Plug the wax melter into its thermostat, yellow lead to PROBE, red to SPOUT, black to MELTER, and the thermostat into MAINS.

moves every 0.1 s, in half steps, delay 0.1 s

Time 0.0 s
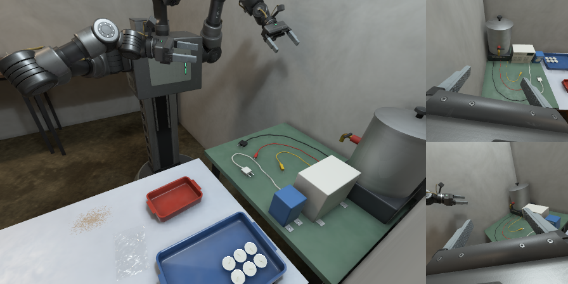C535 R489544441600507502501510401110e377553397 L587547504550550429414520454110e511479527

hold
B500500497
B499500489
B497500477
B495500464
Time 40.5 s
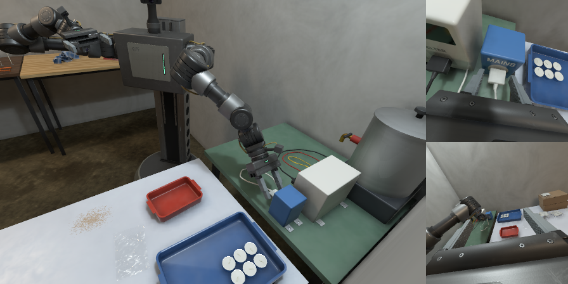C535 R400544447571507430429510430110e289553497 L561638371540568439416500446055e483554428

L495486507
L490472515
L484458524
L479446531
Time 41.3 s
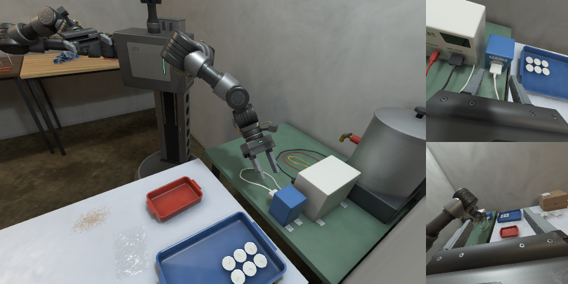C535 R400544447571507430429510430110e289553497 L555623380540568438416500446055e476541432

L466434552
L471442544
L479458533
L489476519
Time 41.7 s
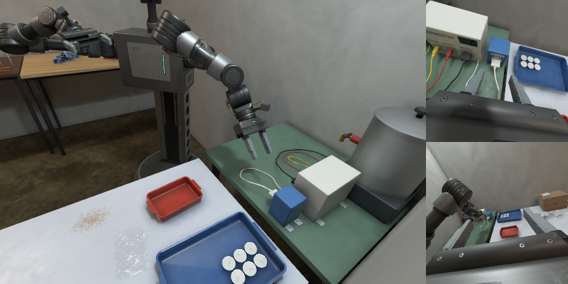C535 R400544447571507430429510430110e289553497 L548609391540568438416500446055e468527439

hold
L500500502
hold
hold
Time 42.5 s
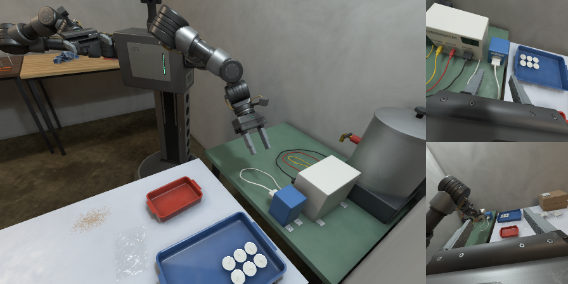C535 R400544447571507430429510430110e289553497 L547608392540568439416500446055e467526440

hold
hold
hold
hold
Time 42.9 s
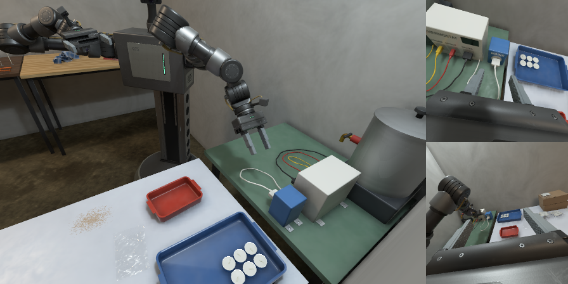C535 R400544447571507430429510430110e289553497 L547608392540568439416500446055e467526440

done
